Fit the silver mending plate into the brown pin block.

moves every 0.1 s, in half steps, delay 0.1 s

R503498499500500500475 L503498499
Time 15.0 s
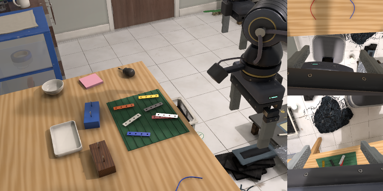C537 R565613461500600500522500402110e642551446 L550614365500600500478500598110e616558323

R493504496501510498500
R476512489500524496500
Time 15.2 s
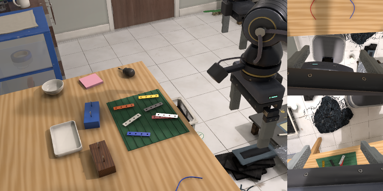C537 R565613462500600500521500402110e642551446 L550614366500600500478500598110e616558324

R457522482500538491500
R445532480500550488500
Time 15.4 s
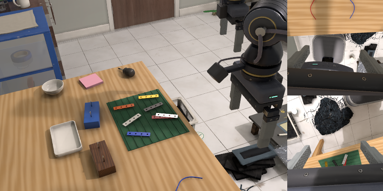C537 R561615460503600500509500400110e638551447 L550614366500600500478500598110e616558324

R438538476500558488500
R436540475499560490500
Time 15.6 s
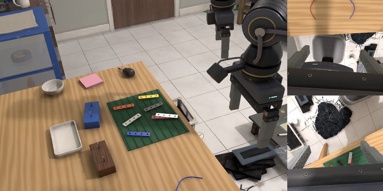C537 R554619458508600499489500401110e629552449 L549614366500600500478500598110e616558324

R436540475497560489500
R439542474494560490500
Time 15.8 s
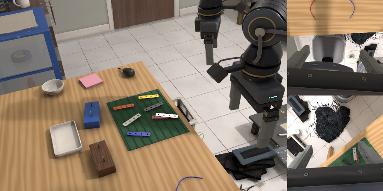C537 R548623456511599497471500404100e620554451 L550614366500600500478500598110e616558324

R439544474492560491500
R439546474492560491500
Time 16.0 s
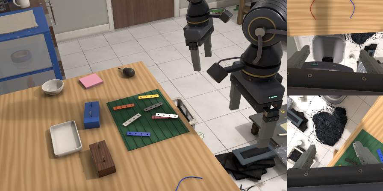C537 R539629452515598490445500417085e610557452 L550614366500600500478500598110e616558324

R440548475492560491500
R439550474491560492500
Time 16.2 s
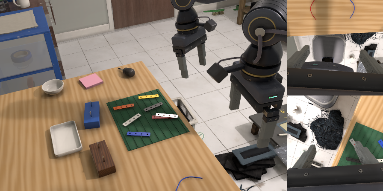C537 R532634450516597483427500431085e602560453 L550614366500600500478500598110e616558324

R442554476489560496500
R445558476488562498500
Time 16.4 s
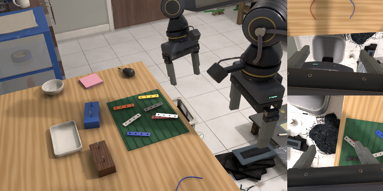C537 R525640447514596476414500450085e595564453 L550614366500600500478500598110e616558324

R450562478488560498500
R455566481488560498500
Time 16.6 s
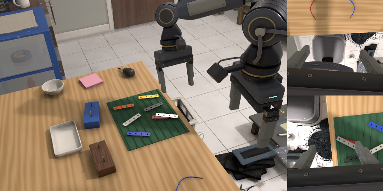C537 R519647445509595469404500471085e590568453 L550614366500600500478500598110e616558323

R466564487488556500500
R475558491490548501500
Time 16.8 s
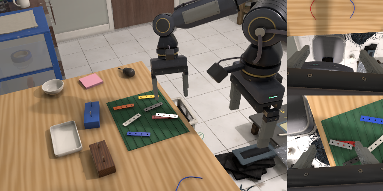C537 R515653443505593464401501488085e586571454 L550614366500600500478500598110e616558323

R488544493492538502500
R495534497496528502500
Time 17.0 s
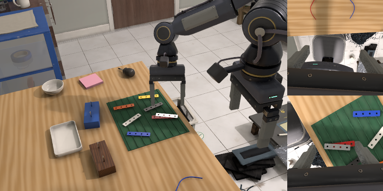C537 R512661442496591460401501510085e584573454 L550614366500600500478500598110e616558323

R500516500498514503500
hold
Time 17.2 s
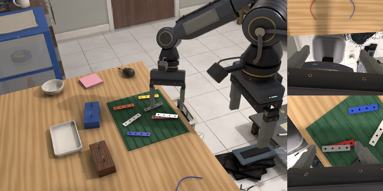C537 R511664442493591459402500518085e584573455 L550614366500600500478500598110e616558323

hold
hold
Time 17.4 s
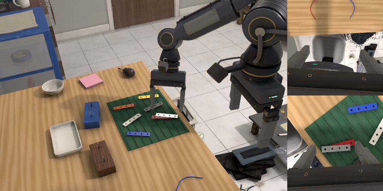C537 R511665442491591459402500520085e584573455 L550614366500600500478500598110e616558323

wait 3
R504496498
hold
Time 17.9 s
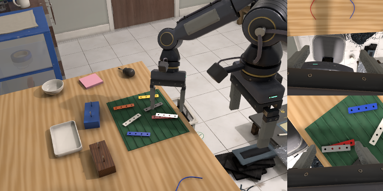C537 R511665442491591459402500520085e585573455 L550614366500600500478500598110e616558324

hold
R501500498
R501516498
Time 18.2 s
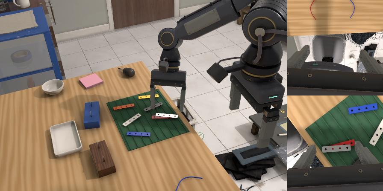C537 R512664442491591459402500520085e585573455 L550614366500600500478500598110e616558324

R501530498501502498500
R503528499
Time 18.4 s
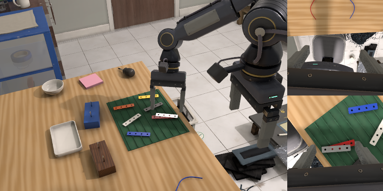C537 R511666442491591459402500520085e584573455 L550614366500600500478500598110e616558324

R503518499500500500500
R503512499
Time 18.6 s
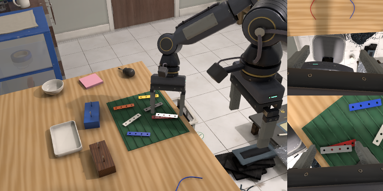C537 R511669442492591459402500521085e583575456 L550614366500600500478500598110e616558324

R501506498
R501502498
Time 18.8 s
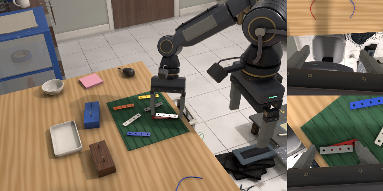C537 R511671442492591459402500520085e582576456 L550614366500600500478500598110e616558324

hold
hold
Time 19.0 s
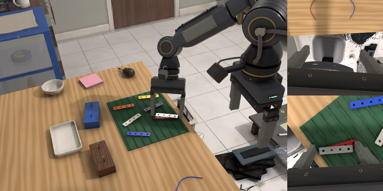C537 R511672442492591459402500520085e582576456 L550614366500600500478500598110e616558323

R503498499500500500460
R503498499500500500460
R503498499500500500460
hold
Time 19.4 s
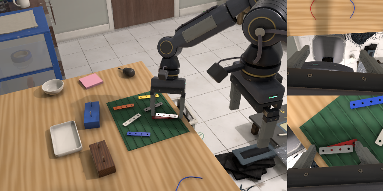C537 R511672442492591459402500520085e582576456 L550614366500600500478500598110e616558323

R501496498500500500460
R501496498500500500490
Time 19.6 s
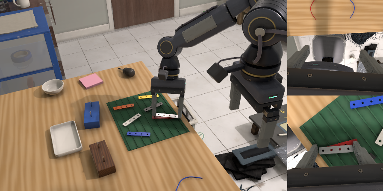C537 R511672442492591459402500520075e582576456 L550614366500600500478500598110e616558323

R503496499500500500490
R503488499500500500490
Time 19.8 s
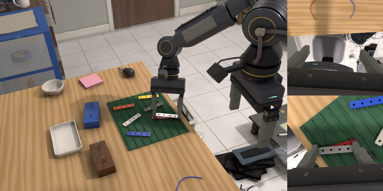C537 R511672442492591459402501520075e582576456 L550614366500600500478500598110e616558324

R501478498
R498460496
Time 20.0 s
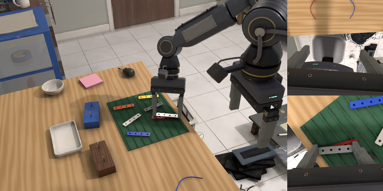C537 R511671442492591459402501520074e582576456 L550614366500600500478500598110e616558324

R497446494
R493446489
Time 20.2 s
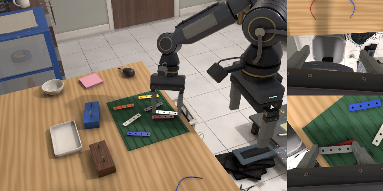C537 R511667442492591459402501520074e583574455 L550614366500600500478500598110e616558323

R488454484
R493474489
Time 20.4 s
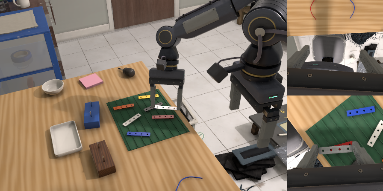C537 R510661441492591459402501520074e584572454 L550614366500600500478500598110e616558323

hold
hold
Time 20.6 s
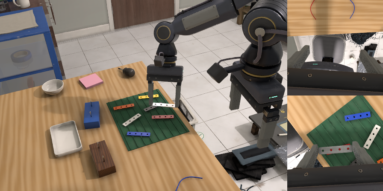C537 R509658439492591459402501520074e584572453 L550614366500600500478500598110e616558324

hold
hold
R483490481502512501500
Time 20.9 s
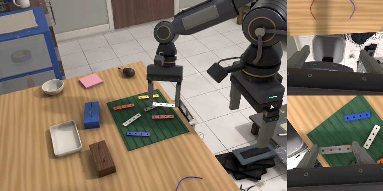C537 R509658439492591459402501520074e584572453 L550614366500600500478500598110e616558324

R461482464501524503500e489502487
R441478446499534502500
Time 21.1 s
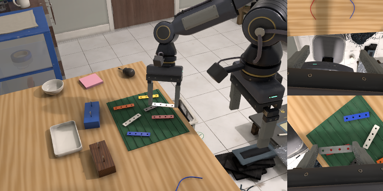C537 R507657438490591459403501524074e584572452 L550614366500600500478500598110e616558324

R426480432500544500500
R418484426500548500500
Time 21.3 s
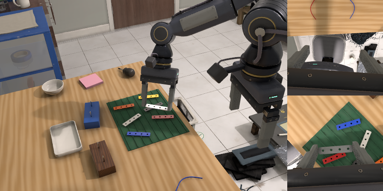C537 R501655433485591460407500536074e582572450 L550614366500600500478500598110e616558323

R418490426501548503500
R419496428501546503500
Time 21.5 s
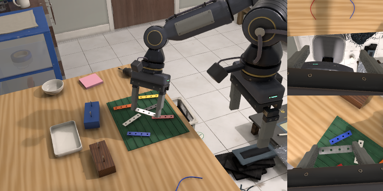C537 R492654424479591464415501552074e578574444 L550614365500600500478500598110e616558324

R419498428501548503500
R419502428501548503500
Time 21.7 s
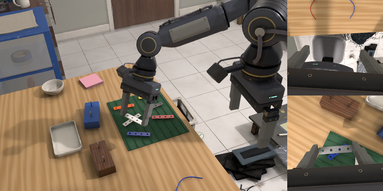C537 R485653418474591467422501563074e574576437 L550614366500600500478500598110e616558324

R423506433501546503500
R433512439499540502500
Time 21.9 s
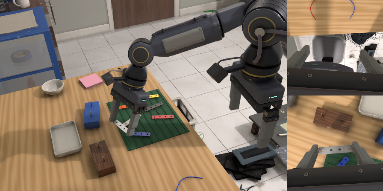C537 R473654409467591474438500579074e569580429 L550614366500600500478500598110e616558324

R449514452499532502500
R467512470501522503500
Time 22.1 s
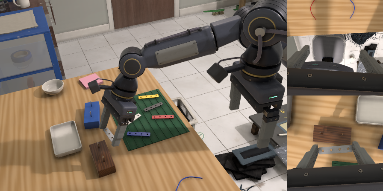C537 R466655402463591479452500587074e564586421 L550614365500600500478500598110e616558324

R480510482502514501500
R492506493500508500500
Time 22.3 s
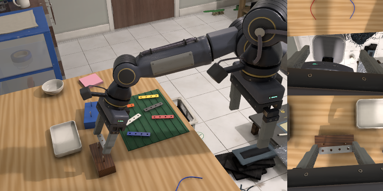C537 R461657398461590483460500591074e562590416 L550614365500600500478500598110e616558324

R499504497
hold
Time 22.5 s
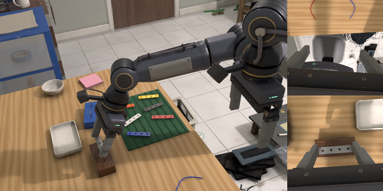C537 R460658397461591484463500593074e561592415 L550614365500600500478500598110e616558324

hold
hold
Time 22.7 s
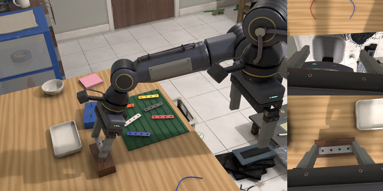C537 R460658397460590484463500593074e561592415 L550614365500600500478500598110e616558324

R502498497
R499502495
R499506495501502503500
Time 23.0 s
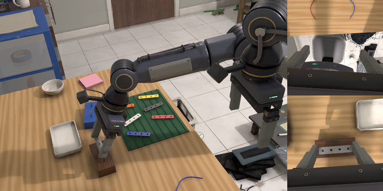C537 R460658397460590484463500593074e560592414 L550614365500600500478500598110e616558324

R502508497
R504508498500500500500
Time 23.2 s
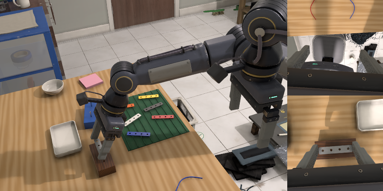C537 R459659396459590485464500593074e560593414 L550614365500600500478500598110e616558324

R504508500
R502510501
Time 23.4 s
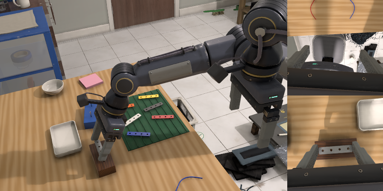C537 R459660396460590485464500593074e560593414 L550614365500600500478500598110e616558324

R503508499
R503510499
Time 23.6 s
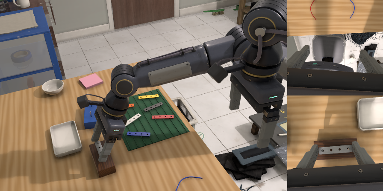C537 R459662397460590484463500593074e560593414 L550614366500600500478500598110e616558324

R503508499
R503510499
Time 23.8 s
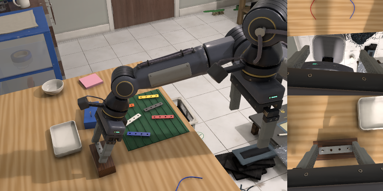C537 R459663397460590484463500593074e560594414 L550614365500600500478500598110e616558324

R503508499
R503510499
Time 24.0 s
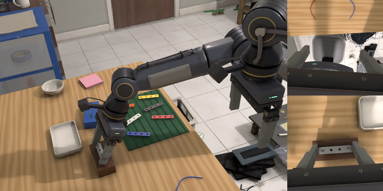C537 R459664396460590484463500593074e560594414 L550614365500600500478500598110e616558324

R503508499
R503508499
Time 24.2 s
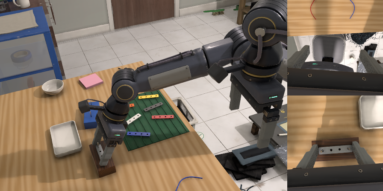C537 R460666396460590484463500593074e559594414 L550614365500600500478500598110e616558324

R503508499
R503498499
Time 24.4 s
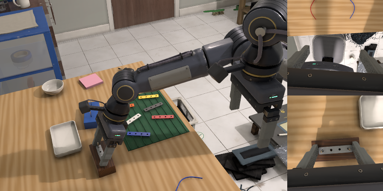C537 R460666396460590484463500593074e559595414 L550614365500600500478500598110e616558324

hold
hold
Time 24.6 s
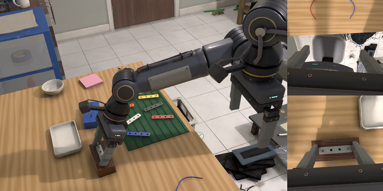C537 R460666396460590484463500593074e559595414 L550614365500600500478500598110e616558324

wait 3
R503498499500500500510
R503498499500500500509
R503496499
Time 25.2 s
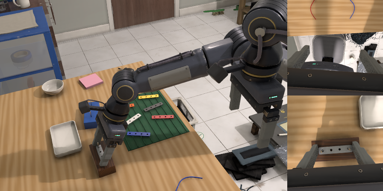C537 R460666396460590484463500593074e559595414 L550614365500600500478500598110e616558324

hold
hold
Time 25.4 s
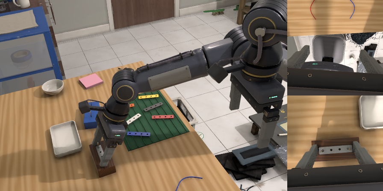C537 R460666396460590484463500593084e559595414 L550614365500600500478500598110e616558324

hold
R502498501500500500504
hold
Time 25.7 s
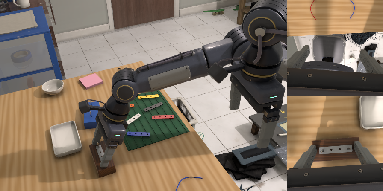C537 R460666396460590484463500593083e559595414 L550614365500600500478500598110e616558324

R503496499
R504482498
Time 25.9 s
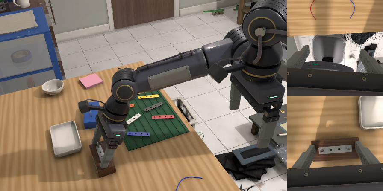C537 R460666397460590484463500593087e559595414 L550614365500600500478500598110e616558324

R504464498500500500523
R509442500
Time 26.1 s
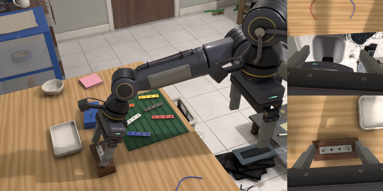C537 R460663396460590484463500593095e560594414 L550614365500600500478500598110e616558324

R515428502
R524420502
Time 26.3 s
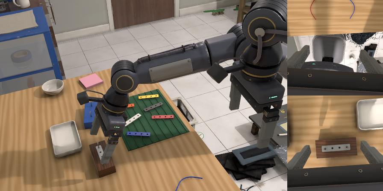C537 R460659397460590484463500593110e561592414 L550614365500600500478500598110e616558324

R532428504
R535442504
